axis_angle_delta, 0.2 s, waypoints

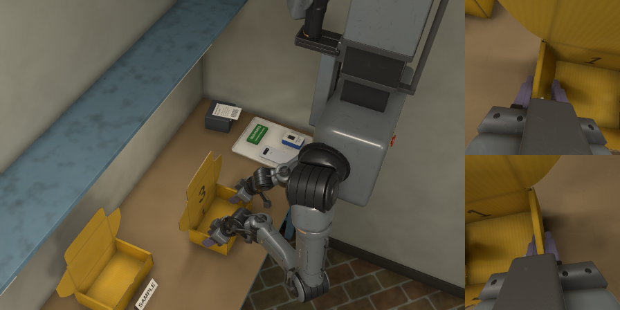R 390 -95 26, 55 1 -84, 1 -100 -1, 13. L 388 118 45, 56 3 -83, 2 -100 -3, 39. Base. Camera -88 1005 1603, 27 -61 -74, -91 -42 2

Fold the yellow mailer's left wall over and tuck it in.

right position: 0.0 0.0 -0.7; rotation: 0.13 -0.98 -0.13 2.1; gripper: 0.4
left position: -0.2 0.3 -1.2; rotation: 0.95 -0.31 -0.04 3.5; gripper: 3.6
base: 0.0 0.0 0.0
